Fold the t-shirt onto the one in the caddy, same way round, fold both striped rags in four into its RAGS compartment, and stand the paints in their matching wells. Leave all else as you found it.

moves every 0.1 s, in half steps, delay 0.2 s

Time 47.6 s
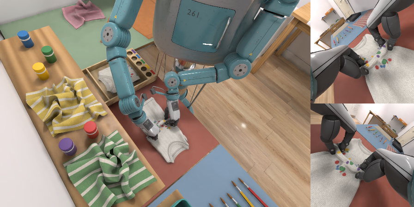C558 R521709339509599510575500433003t515532625i521549625m504551625e477630408 L541709354487599494456500590004t515466624i522449626m504446624e604639389

hold
L502508500
hold
R496506502
hold
R498508500
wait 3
R496502502 L502500500
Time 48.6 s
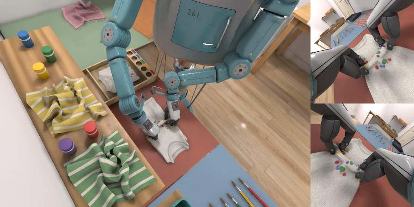C558 R521709339509599510575500433003t516532625i521549625m504551625e477630408 L541709354487599494456500590004t515466624i522449626m504446624e605639389

R496496502 L504494502e504498490
R498486500 L504486502
R498476500 L502478500
R498470500 L500472500
R500468500 L500468500
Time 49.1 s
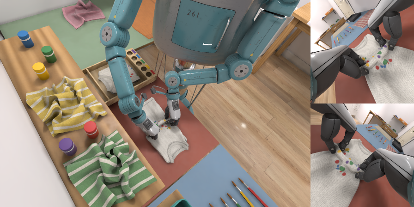C558 R521708339509599510575500434003t515532625i521549625m504551625e476630408 L541708355488599494456500590004t515466624i522449626m504446624e606639388

R500466500 L500466500
R498466500 L502466500
R500468500 L502468500
R500468498 L500468500
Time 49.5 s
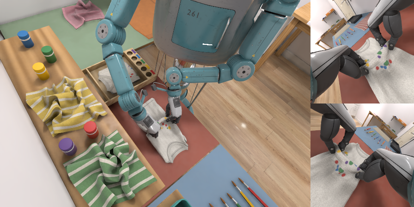C558 R521701339509599510575500433003t515532625i521549625m504551625e472628410 L541701355487599494456500590004t515466624i522449626m504446624e607639386

R500466498 L500468502
R498466500 L500468502e504494486
R498468500 L500468500
R498468500 L502468500
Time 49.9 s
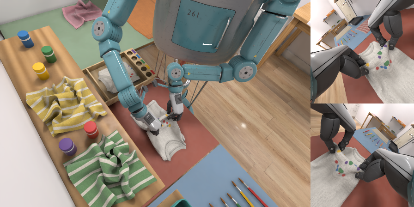C558 R521694339509599510575500433003t515532625i521549625m504551625e468627410 L541694355487599494456500590004t515466624i522449626m504446624e609638385

R498468500 L502466500
R500468500 L500468500
R500466500 L500468500
R498466500 L500468500
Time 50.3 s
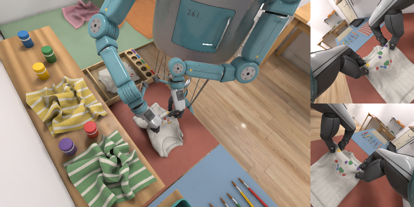C558 R520687339509599510575500433003t515532625i521549625m504551625e465625410 L542687355487599494456500590004t515466624i522449626m504446624e610637383

R498468500 L500468500
R500468500 L500468500
R500468500 L500468500
R500468500 L500468500
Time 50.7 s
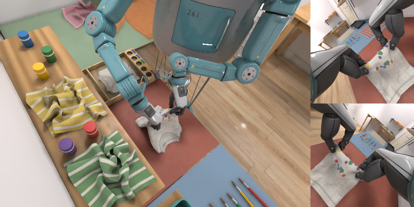C558 R520680339509599510575500433003t516532625i521549625m504551625e463623410 L542680355487599494456500590004t515466624i522449626m504446624e609637382

R500468500 L500468500
R498468500500502500500 L500468500500502498500e496498500
R498468502500506500500 L500468500500506498500e496512522
R498468502500508500500 L502468500502508500500e499518534
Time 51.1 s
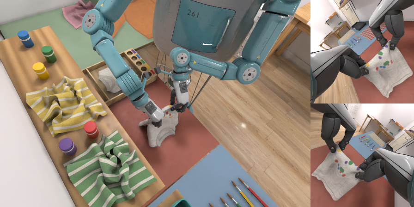C558 R520673339509599510575500433003t515532625i521549625m504551625e461621410 L542673355487599494456500590004t515466624i522449626m504446624e609636380

R498468502500512498500 L504468498500512500500e504512520
R498468502500516498500 L504468494498516500500e508502502
R496468506502518500500 L504470492500518500500
R494468506502518500500 L502470492500518500500
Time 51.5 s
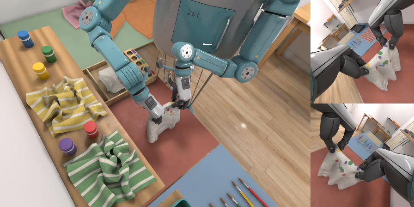C558 R520666339510599509570500429003t515532625i521549625m504551625e459619411 L542666355487599495461500592004t515466624i522449626m504446624e608638385

R494468508500516500500 L504468492500518500500
R494470510500516500500 L504468490500518500500
R494472508500516500500 L504470490500516500500
R494474506500514500500 L504476492500514500500e511486474
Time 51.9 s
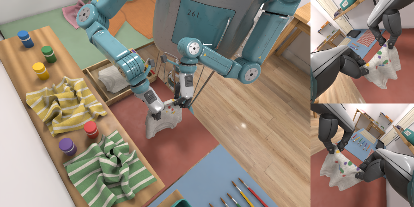C558 R519659341511599509560500420003t515532625i521549625m504551625e456618413 L543659353487599496474500597004t515466624i522449626m504446624e611637382

R496480504500512500500 L502482494500510500500e510486476
R498486504500508500500 L502486494500508500500
L502492498
hold
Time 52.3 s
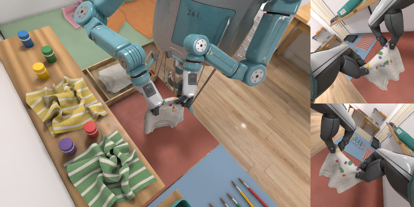C558 R518654342512599507551500414003t515532625i521549625m504551625e454617414 L543654351486599498484500599003t515466625i522449626m504447624e613634377

hold
hold
hold
L500500500
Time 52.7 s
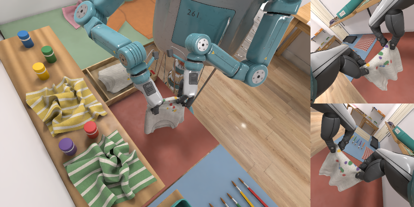C558 R518653342512599507550500413003t515532625i521549625m504551625e454617415 L543653351486599498486500599003t516466625i522449626m504447624e614634376

hold
hold
hold
hold
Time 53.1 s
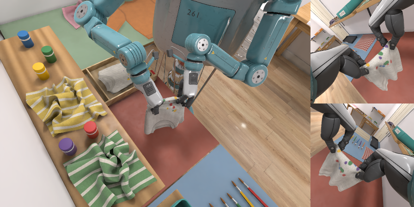C558 R518653342512599507550500414003t515532625i521549625m504551625e454617415 L543653351486599498486500599003t516466625i522449626m504447624e614634376

hold
hold
B500500498
B498499492
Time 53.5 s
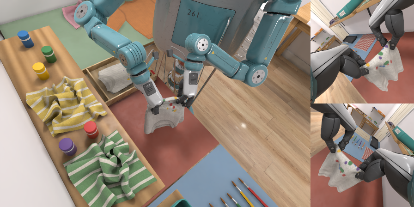C558 R518653342512599507550500414003t515532625i521549625m504551625e454617415 L543653351486599498486500599003t516466625i522449626m504447624e614634376

B494497481
B491495468
B488494457
B485492447
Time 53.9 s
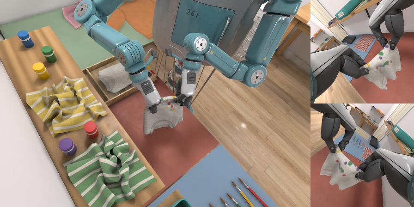C558 R515653345512599507548500412003t515532625i521549625m504551625e453617419 L541653352486599499489500599003t516466625i522449626m504447624e611634376

B482491439
B481490433
B480490429
B479490426
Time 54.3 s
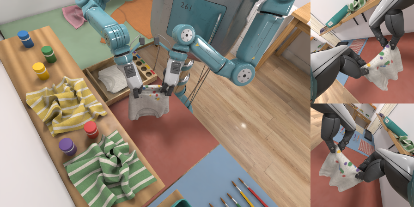C558 R499653361513599505533500406003t514532625i521549625m504551625e450617445 L525653365486599501505500600003t516466625i522449626m504447624e599634377

B478490426
B479489428
B480490431
R498500500 B482491436
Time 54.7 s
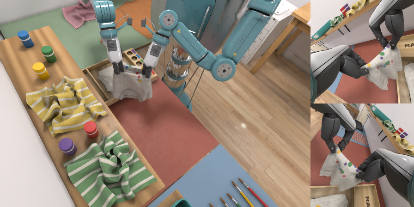C558 R481653389514599501511500401003t514532625i521549625m504551625e452617481 L507653387487599504527500596003t516466625i522449626m504447624e582634381

B484492444
B487493454
B490495464
B493496475
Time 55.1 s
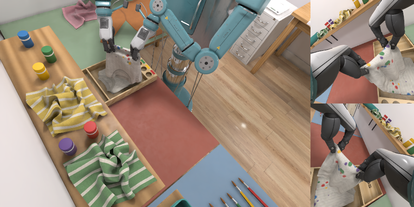C558 R471653417514599498491500400003t514532625i521549625m504551625e461617513 L496653409488599506546500589003t516466625i522449626m504447624e568634389

B497498487
hold
hold
hold
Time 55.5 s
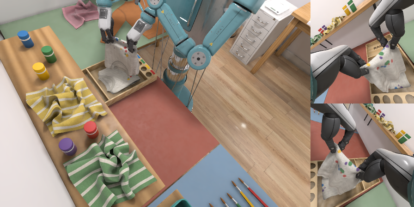C558 R468653429514599497483500402003t514532625i521549625m504551625e466617525 L493653419488599507553500585003t517466625i522449626m504447624e563634392

hold
hold
R500500500
hold
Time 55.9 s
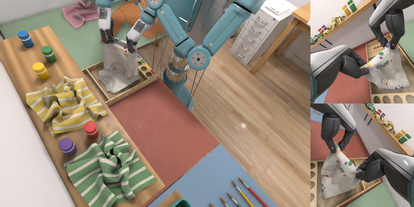C558 R468653428514599497483500402003t514532625i521549625m504551625e466617525 L493653418488599507553500585003t517466625i522449626m504447624e563634392

hold
hold
hold
hold
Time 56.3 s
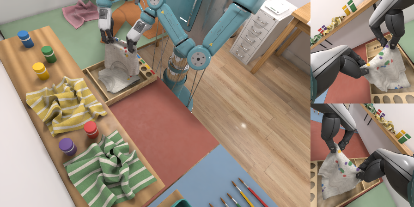C558 R468653428514599497483500402003t514532625i521549625m504551625e466617525 L493653418488599507553500585003t517466625i522449626m504447624e563634392

hold
L500500500
hold
hold
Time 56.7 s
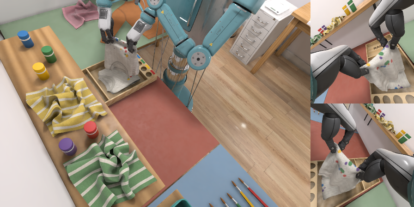C558 R468653428514599497483500402003t514532625i521549625m504551625e466617525 L493653418488599507553500585003t517466625i522449626m504447624e563634392

hold
hold
hold
hold
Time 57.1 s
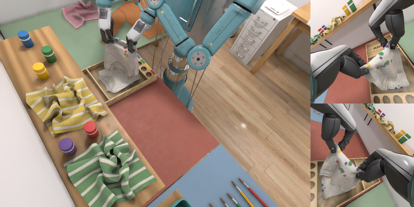C558 R468653428514599497483500402003t514532625i521549625m504551625e466617525 L493653418488599507553500585003t517466625i522449626m504447624e563634392

hold
hold
hold
hold
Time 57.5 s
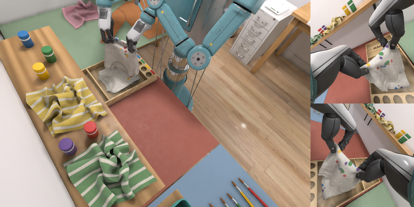C558 R468653428514599497483500402003t514532625i521549625m504551625e466617525 L493653418488599507553500585003t517466625i522449626m504447624e563634392

hold
hold
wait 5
R496500498500502500500 L496500496500502500500
R492500496498504500500 L492500492498504502500
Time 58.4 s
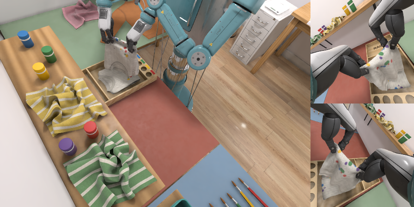C558 R468653428514599497483500402003t514532625i521549625m504551625e466617525 L493653418488599507553500585003t517466625i522449626m504447624e563634392

R488500494496508502500 L486500488498506502500
R484500494496510502500 L480500484498510502500
R482498492496510502500 L478500482496512502500
R480500490496512502500 L476500480496512504500
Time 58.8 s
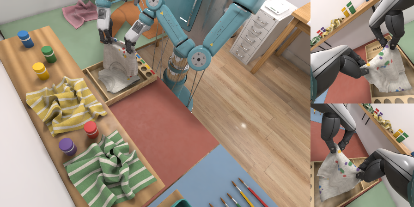C558 R466653427513599495479498402003t513532625i521549625m504551625e466617525 L490653417488599507556501583003t517466625i522449626m504447624e563633391

R480500490496512502500 L474500481496512504500
R480500492496512502500 L474500481496512504500
R480500490494512502500 L474500479496514504500
R480500490494514502500 L476500478496514504500
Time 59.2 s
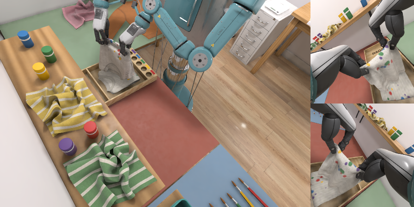C558 R462653425511599491471495405003t513532625i521549625m504551625e467618524 L485653413486599505563505577003t517466625i522449626m504447624e562632388

R480500490496514502500 L476500480496512504500
R480500490496512502500 L476500480496512504500
R480502490494512502500 L474500481498512504500e498486478
R482502488494512502500 L474502479498512504500
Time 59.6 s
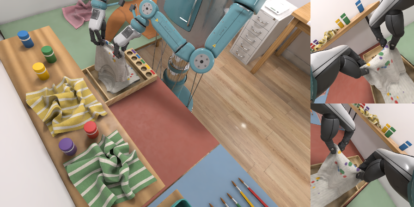C558 R458653423509599487461491408003t513532625i521549625m504551625e468619523 L479653408484599503570509571003t517466625i522449626m504447624e562630384

R482500488496512502500 L476502480496512504500
R482500488496512502500 L476500480496512504500
R482500490494512504500 L476500480496512506500
R482500490492512504500 L474500481494512508500
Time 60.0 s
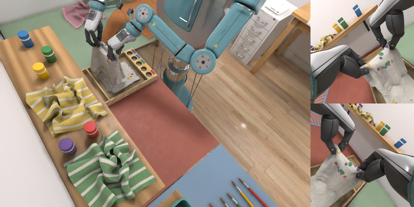C558 R454653421507598483455488412003t513533625i521549625m504552626e469621522 L474653404481598503575512565003t517466625i522449626m504447624e562627380

R482502488490512506500 L476502480494512508500
R482504488490512506500 L476504480494512508500
R482504488490512506500 L476504480494512510500
R482504488490512508500 L476504480494512510500
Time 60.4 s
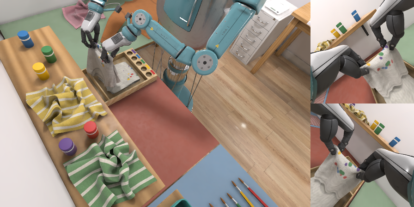C558 R449653418501597476447481418003t513533625i521549625m503552626e471623521 L468653400476597501580519556003t517466625i522449626m504447624e562625377

R484504488490510508500 L476504478494512510500
R484504488492510506500 L476504478494510510500
R484504490492510506500 L478504482494510510500
R486504492492510506500 L482504484494510508500e502490488
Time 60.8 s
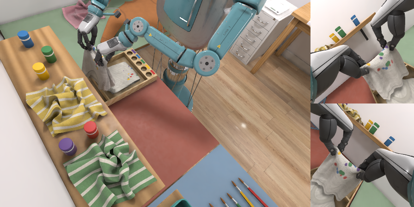C558 R445654415494595470441472424003t512533625i521549625m503552626e474626520 L462654395470595499583527548003t517466625i522449626m504447624e563624375

R490504494494508504500 L486504488496508506500
R494504494496506504500 L490504490498504504500
R496502496 L494502494
hold
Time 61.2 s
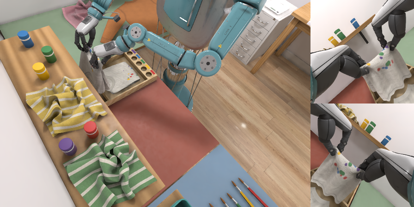C558 R442655413489593466438467429003t512533625i521549625m503552626e476628518 L458655392464593498584533542003t517466625i522449626m504447624e564623373

hold
hold
hold
hold
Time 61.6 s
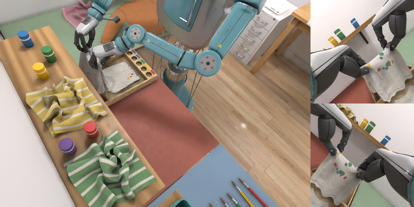C558 R442655413487593466437466430003t512533625i521549625m503552626e477629517 L458655392464593498584534542003t517466625i522449626m504447624e563623373

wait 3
R502504500 L502504500
R504510500 L504510500498502502500
R508516502 L508516500
R510518502 L510518502
R512518504 L512518506
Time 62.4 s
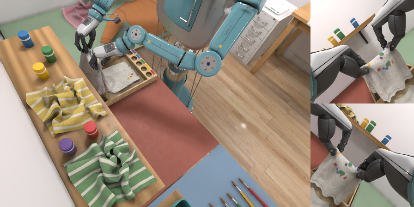C558 R442657413487593466437466430003t512533625i521549625m503552626e478629517 L458657392463593497584535541003t517466625i522449626m504447624e564623373

R514518508 L514518508
R518516512 L518516512
R518514514498500498500 L520514514
R520512518 L520512516
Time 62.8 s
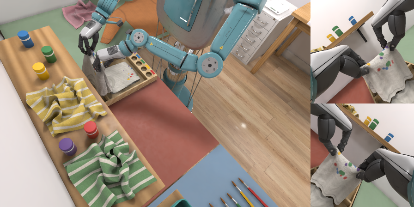C558 R445661414487593466437466430003t512533625i521549625m503552626e480631519 L461661393463593497584535541003t517466625i522449626m504447624e567625374

R520512518 L522514518
R520514518 L520512518
R520514516 L520514516
R518514514500498502500 L518516514
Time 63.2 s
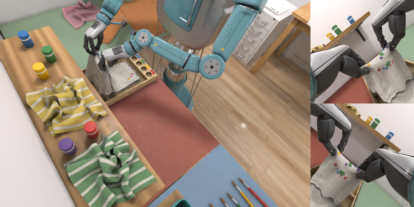C558 R450663417488593465437466430003t512533625i521549625m503552626e483633523 L466663397463593497584535541003t517466625i522449626m504447624e570628375

R516518514 L518518512e514508502
R516520512e510504516 L516518512500500502500e512508502
R516520512498500500500e512504516 L516520512e514510506
R514520512e516506514 L516522512498500502500e514510510
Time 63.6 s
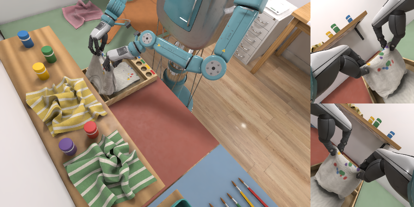C558 R454667420488593465438465430003t512533625i521549625m503552626e486635526 L470667399463593497584535541003t517466625i522449626m504447624e573630376

R514522514e518508514 L514522512
R514522512498500502500e518508512 L514524512
R514524512e518508512 L514522512500500502500
R514524512e520506510 L514522510
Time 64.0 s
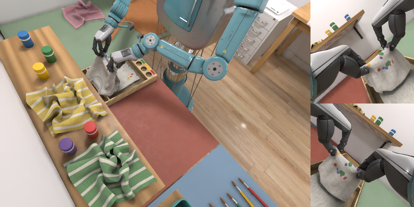C558 R457671423487592464438464430003t512533625i521549625m503552626e490636529 L473671402462592496584536541003t517466625i522449626m504447624e576632378

R514522512e520506510 L516522510
R516522512498500502500e520506510 L516522512
R516522512 L516524512498500502500
R516520512 L514520512
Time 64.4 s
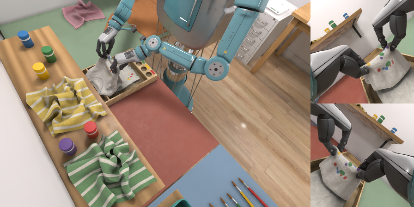C558 R460676425487592463438463430003t512533625i521549625m503552626e494638532 L476676404461592496583537541003t517466625i522449626m504447624e579634380

R516520512 L516520512
R516520512498500502500 L516520512
R516520512 L516522512500500502500
R516520512 L516520512
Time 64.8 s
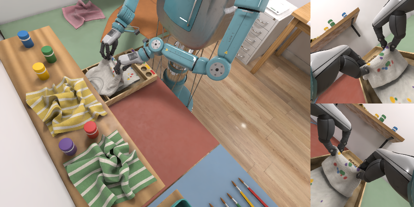C558 R463681428486592462439462431003t512533625i521549625m503552626e498639534 L479681407460591496583538540003t517466625i522449626m504447624e582636382

R514522514 L516520512498500502500
R514520514 L516520512
R516520512498500502500 L516520514
R518520512 L516520512500500502500
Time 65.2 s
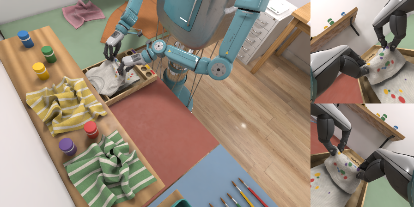C558 R467685430485591462439461431003t512533625i521549625m503552626e503640536 L483685409458591495582540540003t517466624i522449626m504447624e586638385

R516520514 L516520512
R516520514498500500500 L516520512
R516520514 L516520514498500502500
R516520512498500502500 L516520514e508504506
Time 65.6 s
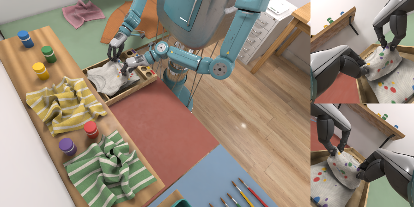C558 R470689433484591461439460431003t512533625i521549625m503552626e508641538 L486689412458590495582541540003t517466624i522449626m504447624e589640388

R516520512 L516520512e508504504
R516520512 L516520510e510504508
R514520512 L518520514
R516520514498502502500 L516518514500500502500
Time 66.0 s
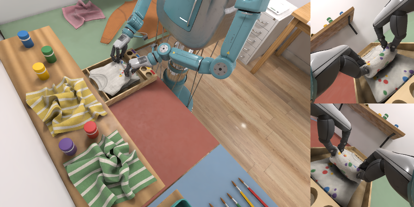C558 R474694436484590460440459432003t512533625i521549625m503552626e514642539 L490694415457590494582542540003t517466624i522449626m504447624e590641389

R518518514 L518518514
R518516514 L518518514
R518516516 L518516514
R516514514 L518514514
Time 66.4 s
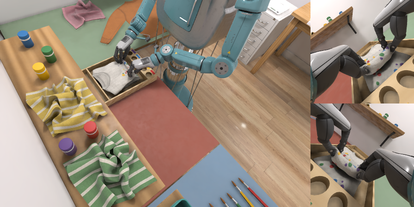C558 R478698438483590459439458433003t512533625i521549625m503552626e521642540 L493697417456590494581543540003t517466624i522449626m504447624e593642392

R516512512 L516512512
R512510510 L514510510
R510506508 L510506506
hold
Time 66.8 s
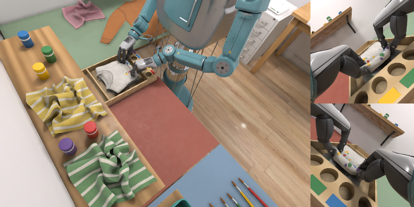C558 R481700441482590459439457433003t512533625i521549625m503552626e527642540 L497700420456590494581543540003t517466624i522449626m504447624e595643394

L502502502
hold
hold
hold
hold
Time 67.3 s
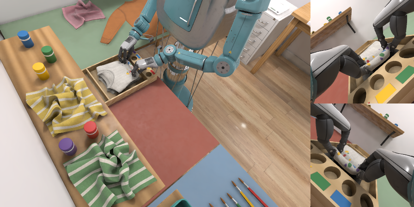C558 R482701442482590459439458433003t512533625i521549625m503552626e529642541 L498701421456590494581543540003t517466625i522449626m504447624e596643395

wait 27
R500502500
hold
hold
hold
hold
hold
hold
R500500502t505524491i498487494m501495496 L500500500t501477491i498515493m501501499
R502500502t503506498i500505500m501508499 L502500500t499495497i499497499m500490501
R502500502t503490500i500519501m501518500 L502500500t498511500i499483501m500484501
Rt503485500i500521500m500516499 Lt498515500i499481500m500486501
R500498500t502483500i499519499m500515500 L500498502t499517501i499481499m500487501
